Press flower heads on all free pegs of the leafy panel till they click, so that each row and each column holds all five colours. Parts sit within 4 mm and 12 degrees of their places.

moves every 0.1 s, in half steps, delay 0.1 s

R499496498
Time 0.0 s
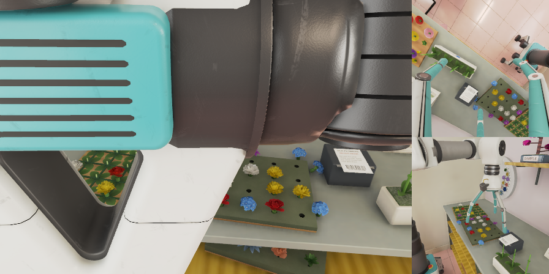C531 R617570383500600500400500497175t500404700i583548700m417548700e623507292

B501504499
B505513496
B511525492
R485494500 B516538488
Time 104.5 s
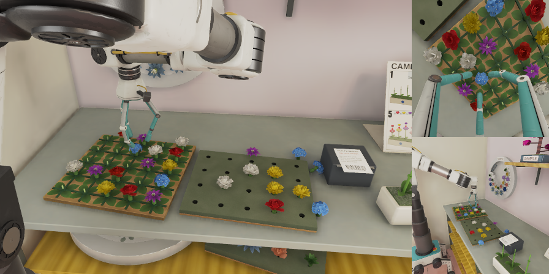C531 R451629462500600500402500480059t500468699i527515699m461521701e517542399

R606488434498492500500m505498499e604478436
R608494432498492500500e598478431
R608498432498492500500e593480424
R608498432498492500500e588478421
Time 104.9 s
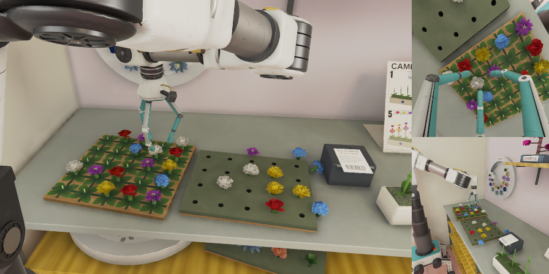C531 R469626452500600500403500475056t500466699i530517699m470517699e535538388

R608498432500492500500e582474418
R608498432500492500500
R610498433500492500500
R608498434498492500500
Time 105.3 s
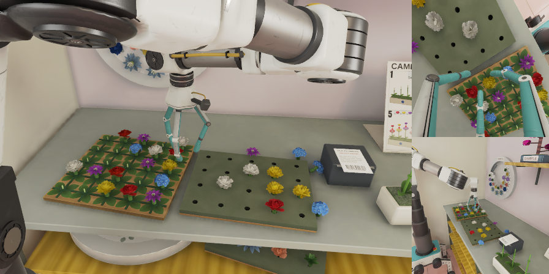C531 R489626440499600500404499470056t500466699i530517699m470517699e550534373

R601502439498492500500
R590506444498492498500
R570512455500492498500
R550516467500492500500
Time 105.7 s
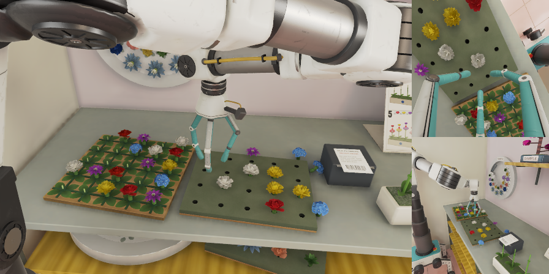C531 R508627429499600500406499466056t500466699i530517699m470517699e561528358

R527516482500494500500
R511512492500496500500
hold
R498502498500498498500
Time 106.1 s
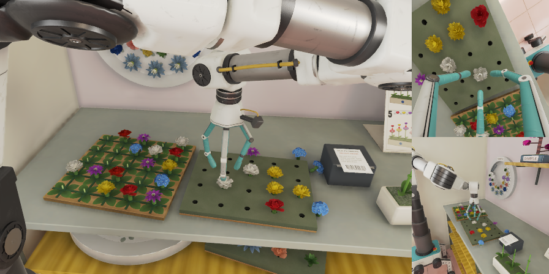C531 R515630425499600500408499462056t500466699i530517699m470517699e563527352

hold
hold
hold
hold
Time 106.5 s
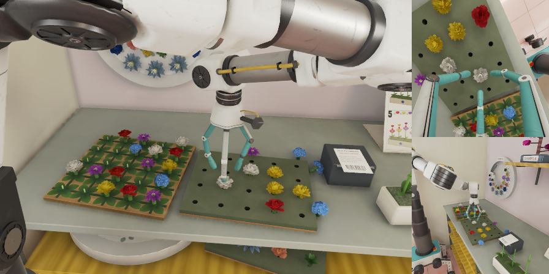C531 R515631424500600500408500461056t500466699i530517699m470517699e563527352

hold
R498508500
R498520502
R496534501
R496538499
R498536498500500500500
